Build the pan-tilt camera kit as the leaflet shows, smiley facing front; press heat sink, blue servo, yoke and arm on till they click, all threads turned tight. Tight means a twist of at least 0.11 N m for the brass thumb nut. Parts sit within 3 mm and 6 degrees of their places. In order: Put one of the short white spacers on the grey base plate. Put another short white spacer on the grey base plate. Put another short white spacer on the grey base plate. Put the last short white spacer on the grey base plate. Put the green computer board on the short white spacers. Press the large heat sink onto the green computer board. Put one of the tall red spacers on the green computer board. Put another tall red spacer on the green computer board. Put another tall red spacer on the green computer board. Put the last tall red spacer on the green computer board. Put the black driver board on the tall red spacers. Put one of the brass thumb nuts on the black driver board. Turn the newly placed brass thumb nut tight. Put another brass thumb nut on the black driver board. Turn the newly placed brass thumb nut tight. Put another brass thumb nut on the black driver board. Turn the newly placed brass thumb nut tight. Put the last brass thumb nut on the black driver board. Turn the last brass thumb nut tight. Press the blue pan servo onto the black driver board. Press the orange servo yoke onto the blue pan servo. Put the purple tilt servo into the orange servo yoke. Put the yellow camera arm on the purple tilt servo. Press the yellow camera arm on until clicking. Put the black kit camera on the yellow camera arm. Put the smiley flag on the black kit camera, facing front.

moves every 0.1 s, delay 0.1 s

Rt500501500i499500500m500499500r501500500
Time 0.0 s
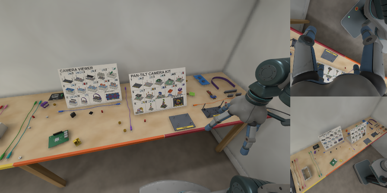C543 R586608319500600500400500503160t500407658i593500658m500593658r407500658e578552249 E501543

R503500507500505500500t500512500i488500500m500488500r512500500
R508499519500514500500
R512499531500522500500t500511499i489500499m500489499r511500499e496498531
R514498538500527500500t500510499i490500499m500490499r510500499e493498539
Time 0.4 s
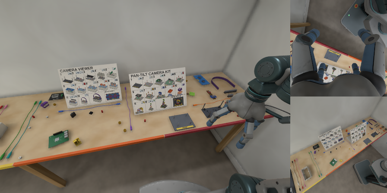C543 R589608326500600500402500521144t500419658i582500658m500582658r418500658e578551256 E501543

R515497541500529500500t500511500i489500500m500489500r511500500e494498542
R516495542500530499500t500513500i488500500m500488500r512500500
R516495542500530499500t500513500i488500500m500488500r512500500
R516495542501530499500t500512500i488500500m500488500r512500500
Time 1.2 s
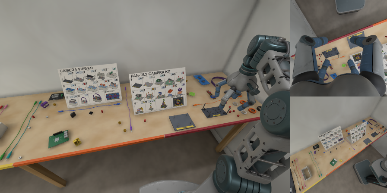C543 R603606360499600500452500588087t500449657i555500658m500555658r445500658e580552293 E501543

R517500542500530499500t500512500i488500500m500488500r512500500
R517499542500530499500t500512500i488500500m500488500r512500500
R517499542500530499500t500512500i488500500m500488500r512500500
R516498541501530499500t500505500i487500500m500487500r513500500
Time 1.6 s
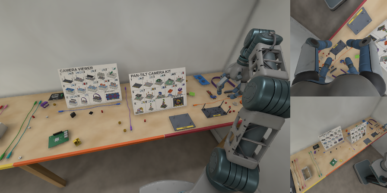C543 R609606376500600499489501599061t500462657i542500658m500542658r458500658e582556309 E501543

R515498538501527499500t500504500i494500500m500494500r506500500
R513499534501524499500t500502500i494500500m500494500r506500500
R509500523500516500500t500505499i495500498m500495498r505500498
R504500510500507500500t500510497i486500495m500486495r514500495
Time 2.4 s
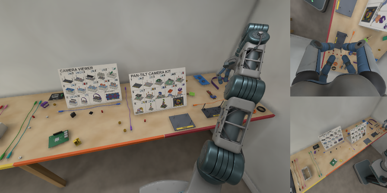C543 R616605392500600500529501596042t500469657i530500657m500530657r470500657e587572334 E501543

hold
Ri501500500m500501500r499500500 B500500502
B502500506
B503500512
B505500519
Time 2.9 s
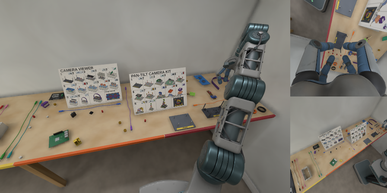C543 R616605392500600500529500596043t500469657i531500657m500531657r469500657e586572334 E501543

B506500526
R499500501 B508500531
B509500536
R499500501 B511500541
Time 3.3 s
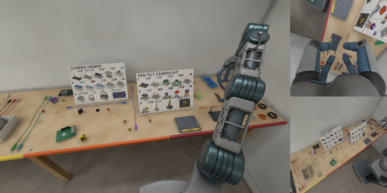C543 R615605392500600500528500596044t500469657i531500657m500531657r469500657e585572335 E501543

B512501547
B513501552
R499500500 B514501556
B516501560
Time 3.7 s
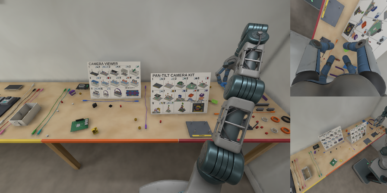C543 R615605392500600500528500596044t500469657i531500657m500531657r469500657e584572336 E501543

B517501564
R499500501 B518501568
B519501572
B519501575
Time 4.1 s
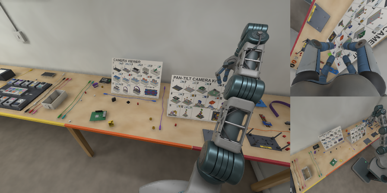C543 R615605392500600500528500596044t500469657i531500657m500531657r469500657e586572334 E501543

B520502578
B521502580
B521502581
B521502581
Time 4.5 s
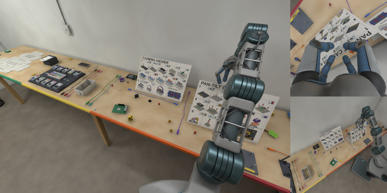C543 R615605392500600500528500596044t500469657i531500657m500531657r469500657e586572334 E501543

B522502583
B522502583
B522502583
B521502583
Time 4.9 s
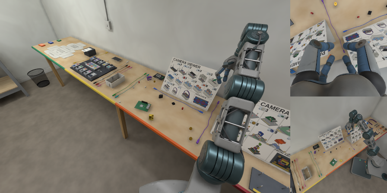C543 R615605392500600500528500596044t500469657i531500657m500531657r469500657e586572334 E501543

B521502582
B521502581
B521502579
B520502576
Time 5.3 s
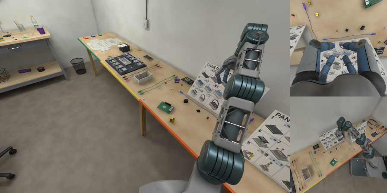C543 R615605392500600500528500596044t500469657i531500657m500531657r469500657e583572337 E501543

B519502574
B518502571
B518502568
B517502564
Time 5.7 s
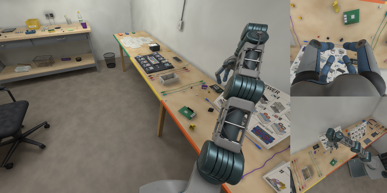C543 R615605392500600500528500596044t500469657i531500657m500531657r469500657e584572336 E501543

B516502560
B514502555
B513502551
B512501546
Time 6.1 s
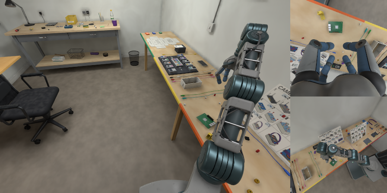C543 R615605392500600500528501596044t500469657i531500657m500531657r469500657e585572336 E501543

B511501541
R501500499 B509501536
B507501532
B506501526
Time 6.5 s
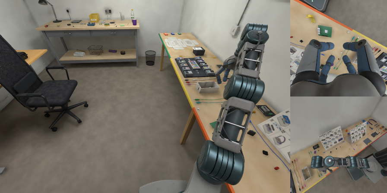C543 R615605392500600499529501596044t500469657i531500657m500531657r469500657e585572335 E501543

B505501521
B503501514
R501499499 B501501508
hold
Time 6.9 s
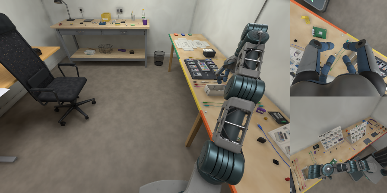C543 R615605392500600500528500596044t500469657i531500657m500531657r469500657e586572334 E501543

R501500500
hold
hold
hold
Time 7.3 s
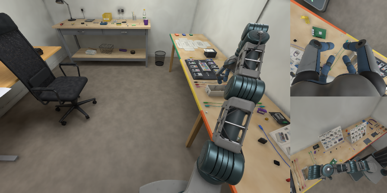C543 R616605392500600500528500596044t500469657i531500657m500531657r469500657e587572334 E501543

hold
B500500500 E495501
E476502
E447505
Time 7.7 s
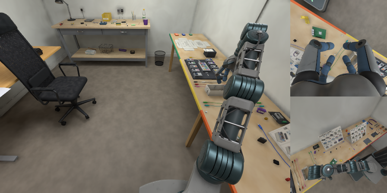C543 R611605395500600500526500597044t500469657i531500657m500531657r469500657e584572337 E500543

E415508
E386512
E364514
E351515
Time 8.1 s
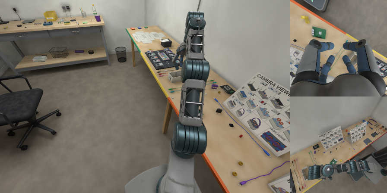C546 R529604427500600500482500598044t500469657i531500657m500531657r469500657e529571363 E475546

E348515
E357514
E375513
E403510
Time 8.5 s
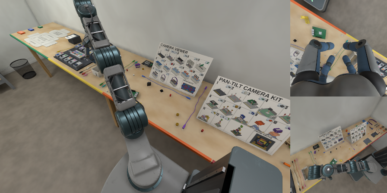C549 R405603408500600500427500569044t500469657i531500657m500531657r469500657e444569356 E438549

E437506
hold
hold
hold
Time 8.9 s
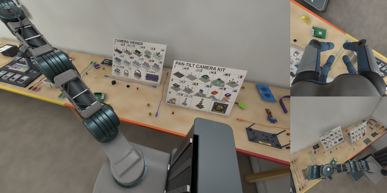C550 R370602384500600500414500551044t500469657i531500657m500531657r469500657e418569341 E426550

hold
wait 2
R500502500
R499511501
R498521502
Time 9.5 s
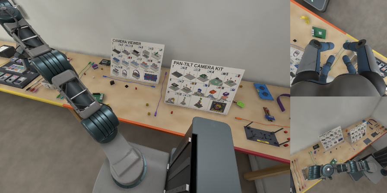C551 R369604383500600500414500551044t500469657i531500657m500531657r469500657e419568341 E426550

R497533502
R496542502
R496547502
R496549503
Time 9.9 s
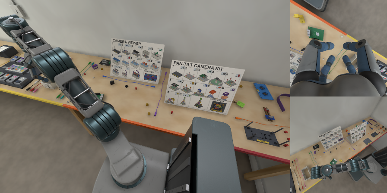C551 R367618384501600500414501551044t500469657i531500657m500531657r469500657e422566339 E426550

R495550503
R495550504
R495549504
R496548503
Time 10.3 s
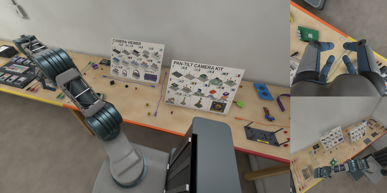C551 R365642386501600500414501551044t500469657i531500657m500531657r469500657e421568341 E426550

R496543502
R497536502e496512508
R497528502
R498522502
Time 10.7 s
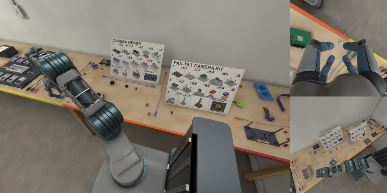C551 R364658387501600500414501551044t500469657i531500657m500531657r469500657e418573344 E426550

R499512500
R500504500
hold
hold
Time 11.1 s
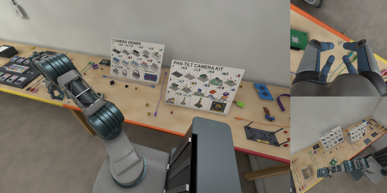C551 R363661387500600500414500551044t500469657i531500657m500531657r469500657e417574345 E426550

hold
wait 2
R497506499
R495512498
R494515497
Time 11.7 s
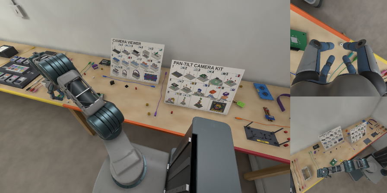C551 R362664387500600500414500551044t500469657i531500657m500531657r469500657e416575345 E426550

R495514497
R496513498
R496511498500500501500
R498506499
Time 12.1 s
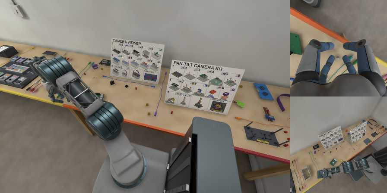C551 R361669386500600500414500551044t500469657i531500657m500531657r469500657e415577345 E426550

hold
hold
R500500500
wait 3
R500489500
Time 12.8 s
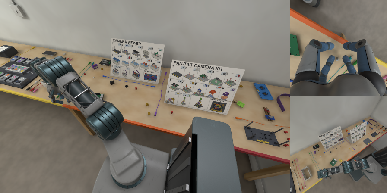C551 R360670386500600500414500551044t500469657i531500657m500531657r469500657e414578346 E426550

R501479501
R506477503501500500500
R510484504
R508492504500499499500
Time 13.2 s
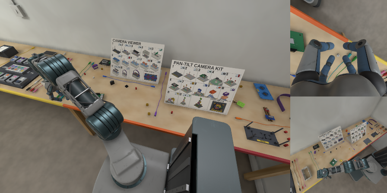C551 R362662387499600501414499551044t500469657i531500657m500531657r469500657e416575345 E426550

hold
hold
hold
hold
hold
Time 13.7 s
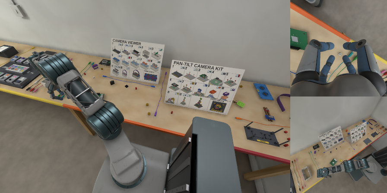C551 R363661387500600500414500550044t500469657i531500657m500531657r469500657e417574345 E426550

hold
R497499507500505500500
R494499515500510500500
R492500521500514500500
R491499522500515501500
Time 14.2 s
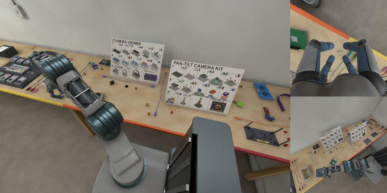C551 R362661391500600500419500558044t500469657i531500657m500531657r469500657e415578347 E426550

R492499519500513501500
R494499516500510500500
R496500509
R498500503501502500500
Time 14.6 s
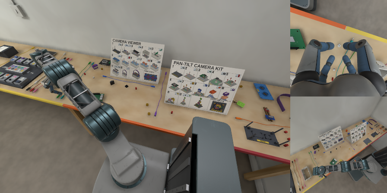C551 R359660399500600500430500571044t500469657i531500657m500531657r469500657e412586351 E426550

hold
hold
hold
hold
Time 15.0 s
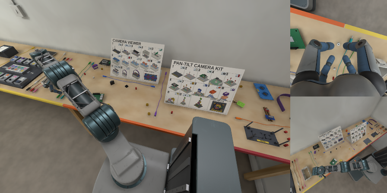C551 R359660399500600500430500572044t500469657i531500657m500531657r469500657e411586350 E426550

hold
R500506500500497500500
R500513500499495500500
R500517500499493500500
R500516501500493500500
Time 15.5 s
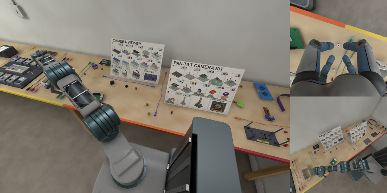C551 R359664399500600500427500568044t500469657i531500657m500531657r469500657e411588351 E426550

R501514500500494500500
R500512500500496500500
R500507500500497500500
hold
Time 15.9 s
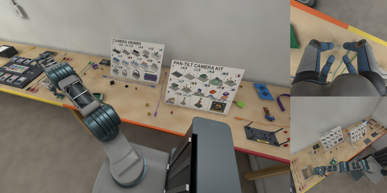C551 R359670399500600499422501562044t500469657i531500657m500531657r469500657e411590352 E426550

hold
hold
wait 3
R500502500t500510500i490500500m500490500r510500500
R500504499t500508497i488500496m500488496r512500496
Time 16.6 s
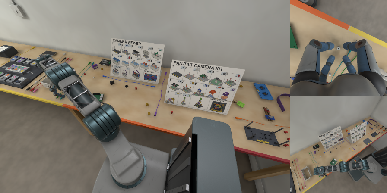C551 R359670399500600500421500562044t500469657i531500657m500531657r469500657e411589352 E426550

R500505499t500504500i497500500m500497500r503500500
R500505499t500504501i497500501m500497501r503500501
R500505500t500501502
R500505500500501501500t500503500i497500501m500497501r503500501
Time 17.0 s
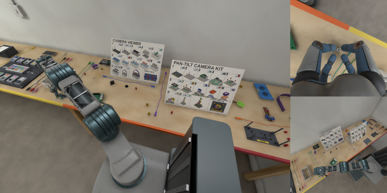C551 R359672399500600500421500562028t500477658i524500657m500524657r476500657e411590352 E426550

R500505500t500512494i483500492m500483492r517500492
R501506500t500501500i499500500m500499500r501500500
R500506500
R500506500
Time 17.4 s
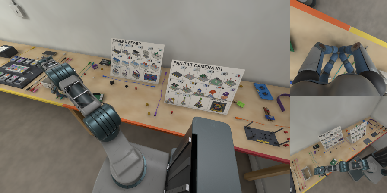C551 R359674399499600500422500562014t500483656i516500655m500516655r485500655e411590352 E426550

R500505500
R500505500
R500500500
hold
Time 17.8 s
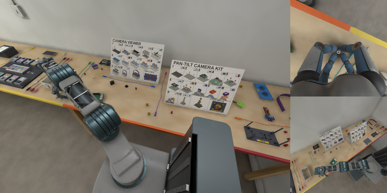C550 R358675399499600500422500562022t500480657i521500657m500520657r480500657e410591353 E426550

hold
hold
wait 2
Rt500505500i495500500m500495500r505500500
R500500499501500499500
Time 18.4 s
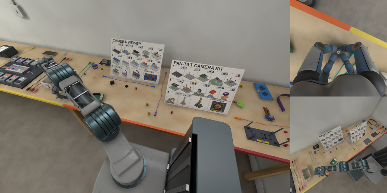C551 R359675399499600500422500562022t500479658i521500658m500521658r480500657e411591352 E426550

R500501499t500505500i495500500m500495500r505500500
Rt500502499i498500499m500498499r502500499
Rt500505498i493500497m500493497r506500497
Rt500506497i490500495m500490495r509500495
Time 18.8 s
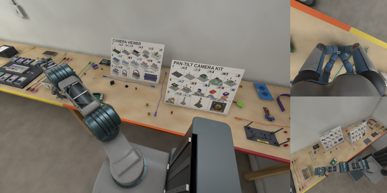C550 R359675399500600501422500562012t500485657i516500657m500516657r484500657e410590352 E426550

R500501500
Ri493500497m500493497r507500497
Ri494500497
hold
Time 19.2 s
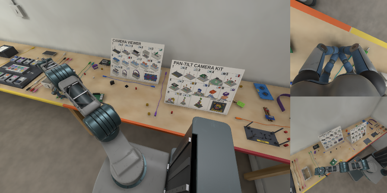C551 R359675398500600501422500562007t500487656i513500656m500513656r487500656e410591352 E426550

hold
R500488500
R501475500
R505461499500504500500
R511455497500509500500
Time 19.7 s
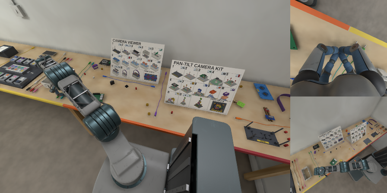C551 R360666398500600501423500564007t500487656i513500656m500513656r487500656e412586351 E426550

R523456496500514500500
R535463495499518500500
R546475494499521500500
R552487492499522500500
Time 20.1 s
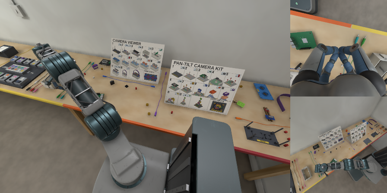C551 R373651396500600501441499581007t500487656i513500656m500513656r487500656e423570346 E426550

R555495492499522499500
R555498492499521499500
R554500492499521499500
R555500492500521499500e537481488
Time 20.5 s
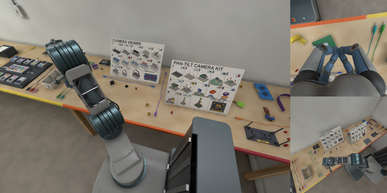C551 R393650393500600500465500594007t500487656i513500656m500513656r487500656e435560342 E426550

R555500492500521500500
R556500492499521500500
R555500492499522499500
R554499492499521499500
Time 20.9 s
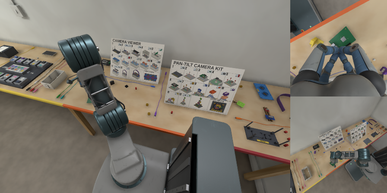C551 R419650389500600500500500600007t500487656i513500656m500513656r487500656e453552335 E426550

R554499492499521499500
R554500492499521500500
R550500492500520500500
R546500493500518499500
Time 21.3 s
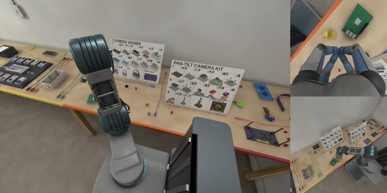C551 R441650386499600500530500596007t500487656i513500656m500513656r487500656e464549327 E426550

R538500495499515499500
R530500496499512499500
R517500497
R506500499500502500500
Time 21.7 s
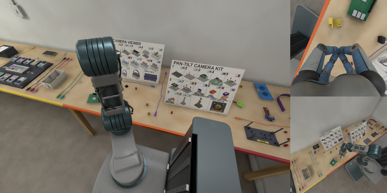C551 R454650384500600500546501589007t500487656i513500656m500513656r487500656e469548324 E426550

hold
hold
hold
B498500500
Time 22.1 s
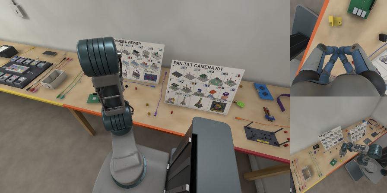C551 R454650384500600499546501589007t500487656i513500656m500513656r487500656e469548324 E426550

B494500500
B488500500
B481500500
B474500500
